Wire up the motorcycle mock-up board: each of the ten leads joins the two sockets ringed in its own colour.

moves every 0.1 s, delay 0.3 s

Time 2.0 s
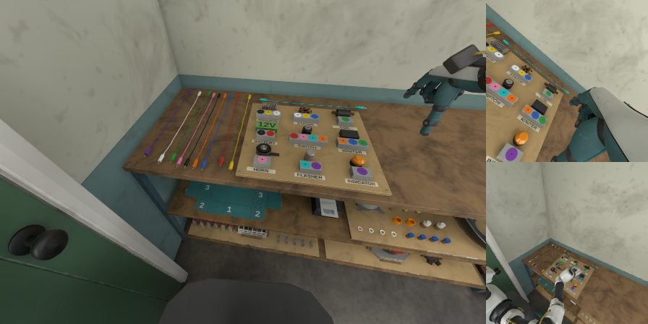C549 R603560342507598520515479597072t515488623i515606624m506544574r490540567l479539560e613510229 E504544

R552479499510511498500
R553483496509512498500
R554489494508513499500
R554495492507514500500
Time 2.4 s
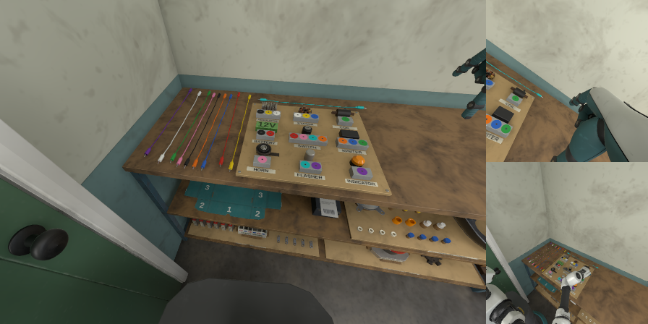C549 R624551344513593533527465590072t515488623i515606624m506544574r490540567l479539560e620525225 E504544

R552503490505514501500
R549510490503514502500
R546517491502514504500
R540523492501513505500e496548520
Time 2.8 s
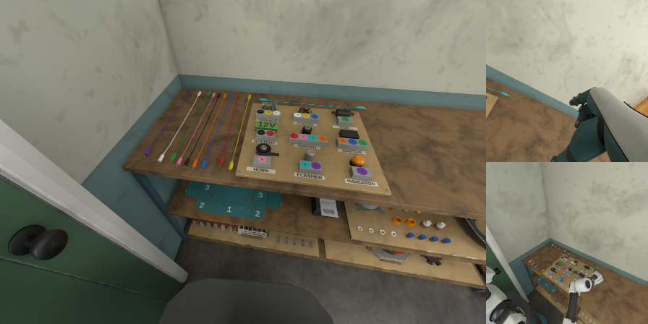C549 R648549341520590539544456579072t515488623i515606624m506544574r490540567l479539560e624545226 E504544

R534528494500513506500
R528528499500512508500
R522526504502510510500
R514525510502508512500
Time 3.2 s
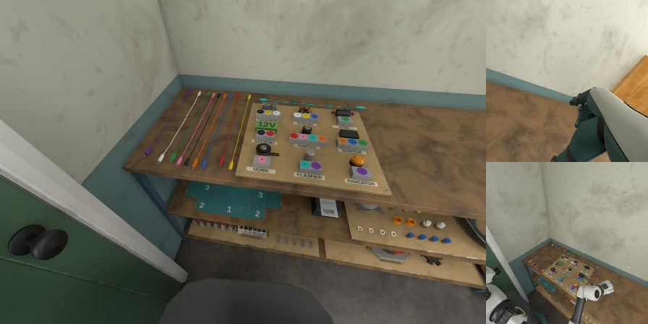C549 R666559337520591536562460568072t515488623i515606624m506544574r490540567l479539560e623564234 E504544

R507525514501506512500
R497526520501504512500
R490525524500503511500
R483522527499501511500
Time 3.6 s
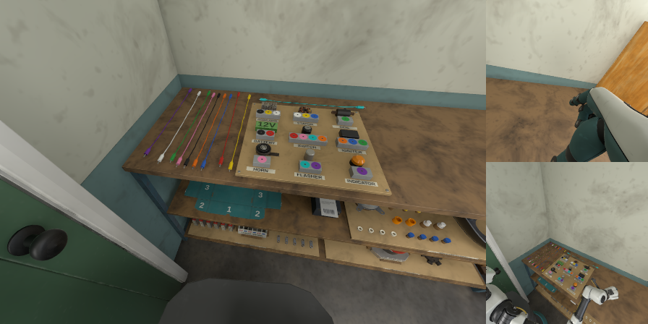C549 R672573342506593536576472558072t515488623i515606624m506544574r490540567l479539560e617577249 E504544

R477518529498499510500
R474515528497498509500
R472511527497497508500
R470507526498497507500
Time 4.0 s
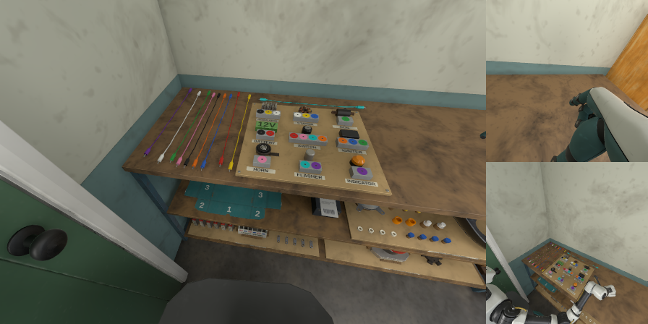C549 R665582354491594534580486558072t515488623i515606624m506544574r490540567l479539560e608581265 E504544

R471505524497496506500
R473502521497496505500
R474500518498497504500
R478499514499497502500
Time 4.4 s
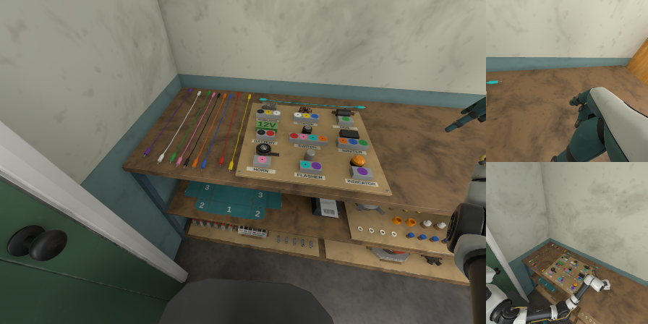C549 R654586364481593530578496562072t515488623i515606624m506544574r490540567l479539560e600580277 E504544

R482498510499497502500
R487498507
R493498503499499501500
R497498500
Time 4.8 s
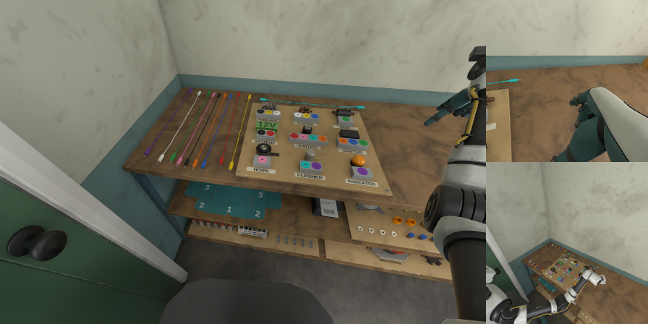C549 R644587371475593526575501566072t515488623i515606624m506544574r490540567l479539560e594578284 E504544

hold
hold
hold
hold
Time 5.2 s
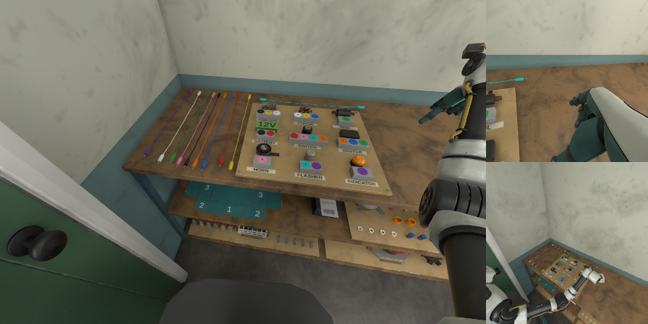C549 R643587372474593525575503567072t515488623i515606624m506544574r490540567l479539560e593577285 E504544

R498496498
R497495497
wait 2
R499498499
hold
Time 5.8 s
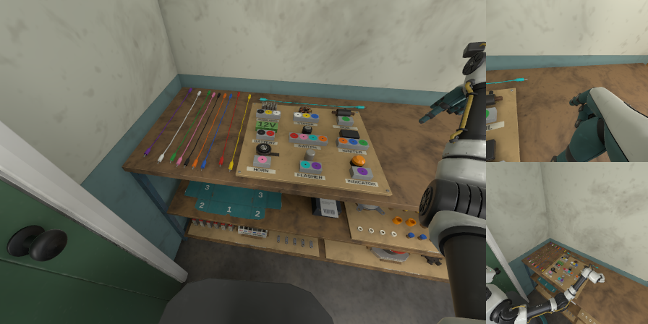C549 R643586372474593525575502567072t515488623i515606624m506544574r490540567l479539560e593577285 E504544

R499495499
R498487498501500500500e500488499
R498479498e498479498
R499476498e497473498
R498484498e497477499
Re498486500
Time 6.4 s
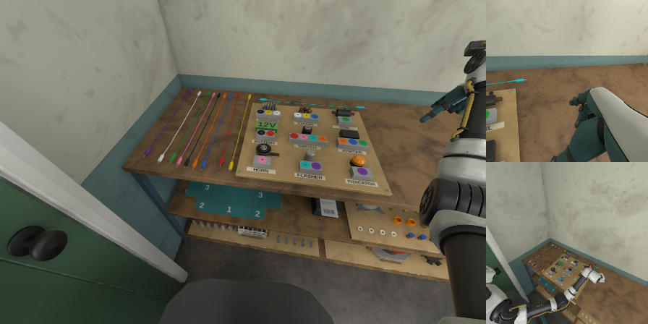C549 R643585372474593526575502567072t515488623i515606624m506544574r490540567l479539560e593575286 E504544

R498500500
R499502500
hold
R499496498500500499500
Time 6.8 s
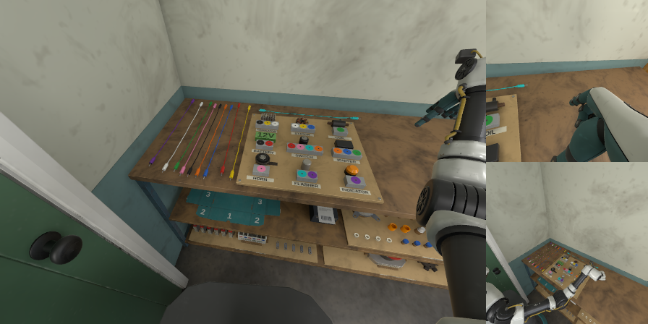C547 R643587375474593526575502567072t515488623i515606624m506544574r490540567l479539560e592577288 E504544

R498496498
B501499504
B504497514
B508494526
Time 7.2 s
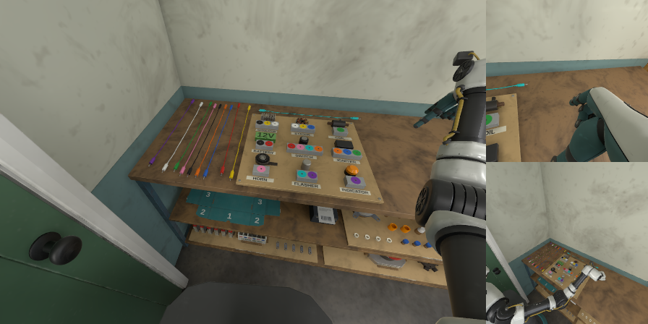C547 R643588375475593526575502567072t515488623i515606624m506544574r490540567l479539560e592576288 E504544

B511491539
B514489549
B517488558
B520487565
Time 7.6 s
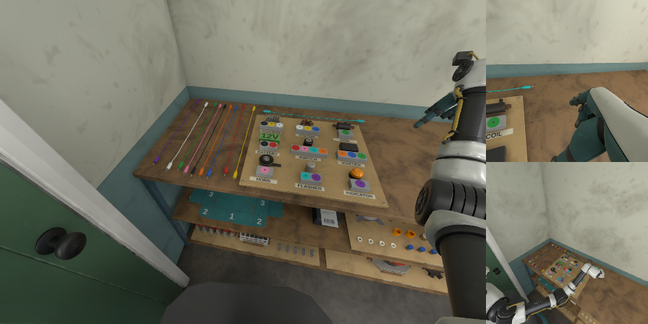C547 R643587376475593526575502567072t515488623i515606624m506544574r490540567l479539560e592576292 E504544

B522485572
B522484575
B522485576
B522485574
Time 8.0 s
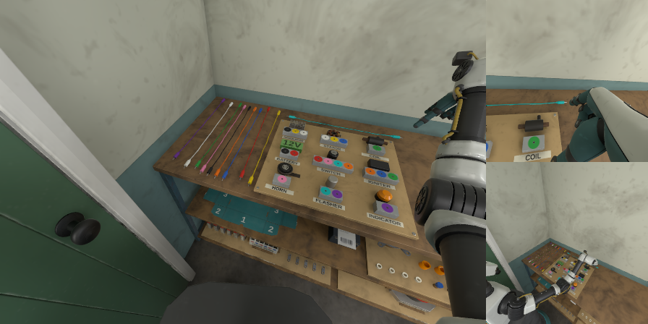C547 R643587376475593526575502567072t515488623i515606624m506544574r490540567l479539560e591576293 E504544

B522485571
B520486567
B517488559
B514490550
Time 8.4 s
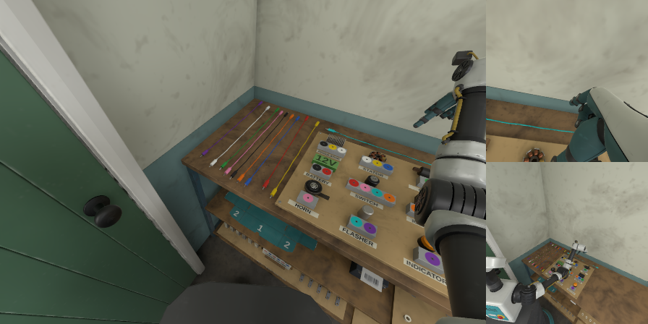C547 R643587375475593526575502567072t515488623i515606624m506544574r490540567l479539560e591576292 E504544

B512492540
B508494528
B504496516
hold
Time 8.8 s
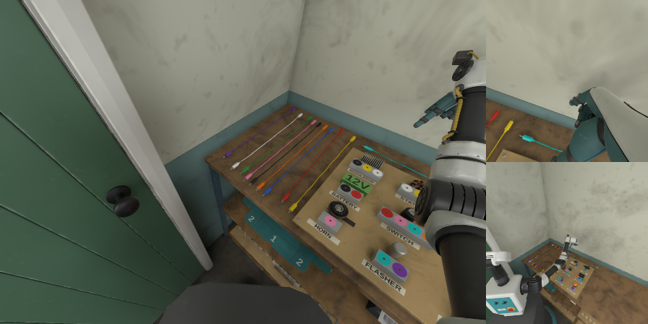C547 R643587375475593526575502567072t515488623i515606624m506544574r490540567l479539560e591577289 E504544

hold
hold
hold
hold
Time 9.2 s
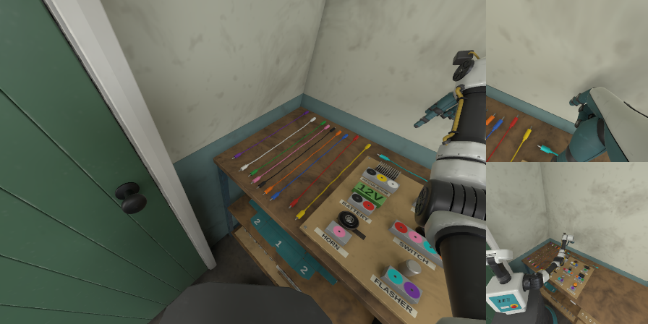C547 R643587375475593526575502567072t515488623i515606624m506544574r490540567l479539560e592577288 E504544

hold
hold
hold
hold
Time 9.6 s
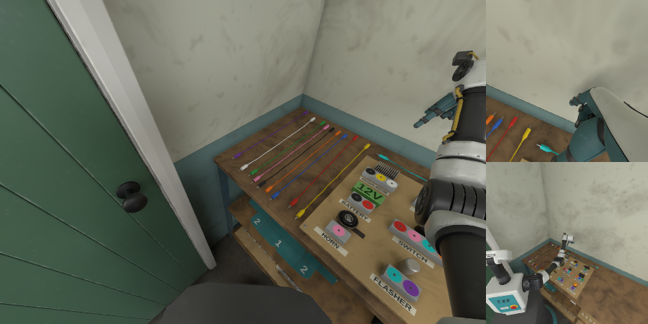C547 R643588375475593526575502567072t515488623i515606624m506544574r490540567l479539560e592576288 E504544

hold
E499500
E484499
E456496
E422493
E393491
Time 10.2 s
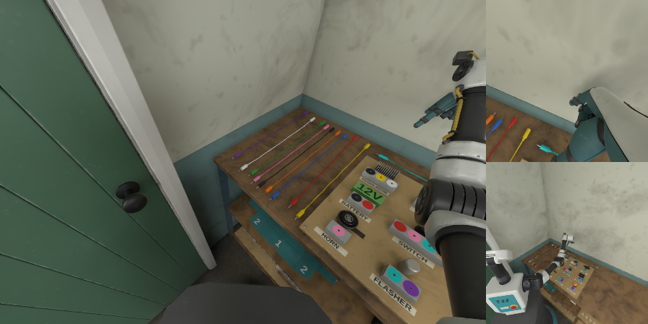C547 R641587377474593525574502568072t515488623i515606624m506544574r490540567l479539560e591576290 E503544

E378490
E380491
E399492
E432495
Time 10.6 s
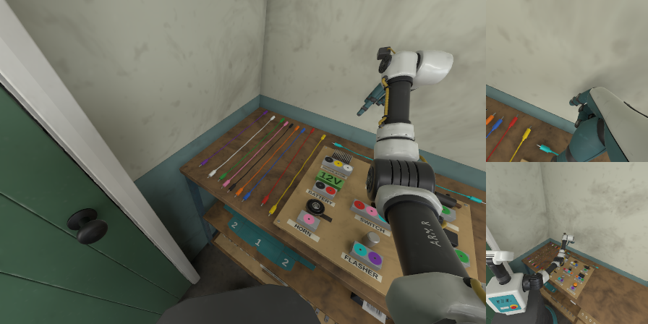C546 R586588415468593516548502588072t515488623i515606624m506544574r490540567l479539560e567577316 E484542

hold
hold
hold
hold
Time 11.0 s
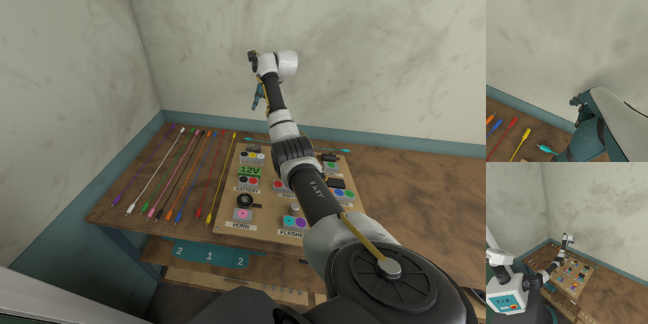C543 R504589434464593502509502600072t515488623i515606624m506544574r490540567l479539560e526578336 E460541

hold
hold
R499520500500501500500t500502501i500498501
R497543502500503500500t500512502i500489502
R497556502500504500500t500512501i500488501
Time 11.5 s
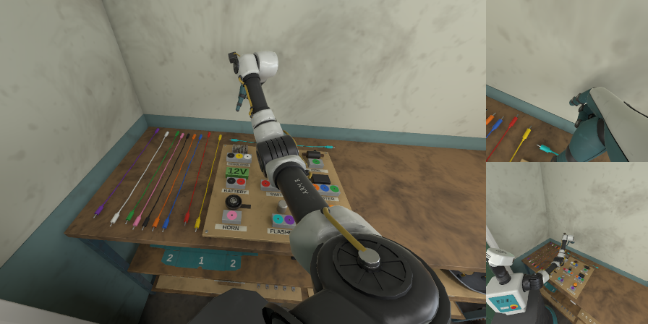C543 R498589434464593500506502600072t515488623i515606624m506544574r490540567l479539560e523578337 E459540

R499553501501504500500t500512501i500490500
R500553498502503501500t500507500i500495497
R500552495502503501500i500491488
R500545494501503501500t500501497i501488482
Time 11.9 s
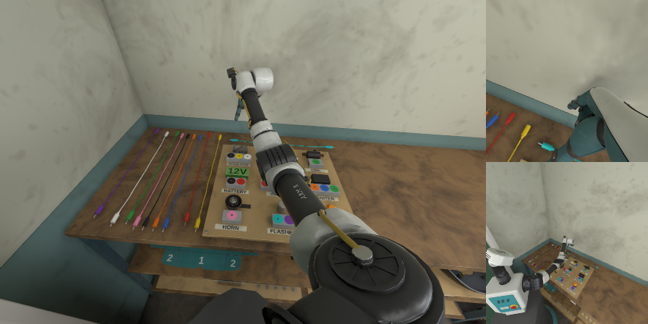C543 R497607436464593502510502599056t515498625i515593627m506544574r490540567l479539560e524588333 E459540

R500536495t500505493i501490486
R500520496501501500500t501511485i501491493
R501506497501501500500t501510484i501490499
Rt500510489i500495500
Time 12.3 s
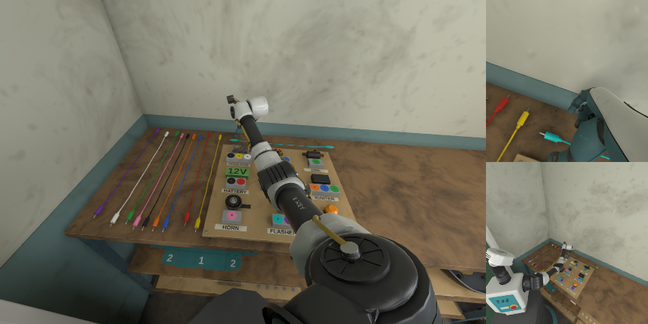C543 R497629435463593505514501599042t515505624i516579611m506544574r490540567l479539560e526597329 E459540

Rt500509495i500495500
Rt501511499
Rt500505498i501493497m500500499r500500499l500500499
Rt500499500i500499500m501500500l500499500
